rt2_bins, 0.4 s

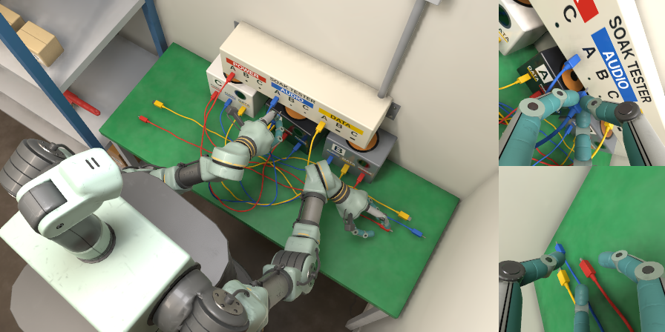R 537 -339 46, 15 -81 -57, -10 56 -82, 45, tips 0 -31 146, 26 15 147, -26 15 146. L 531 28 246, 85 9 -51, 51 5 86, 5, tips 0 6 145, 13 -5 146, -10 -4 147. Base. Camera 60 -323 1372, 27 26 -93, 63 -77 -3

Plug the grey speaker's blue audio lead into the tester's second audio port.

0 128 128 128 128 128 128 175 128 128 128 128 128 128 128 128 128 143 126 119 129 128 127 255 128 129 129 128 128 128 128 128 128 128 128 128
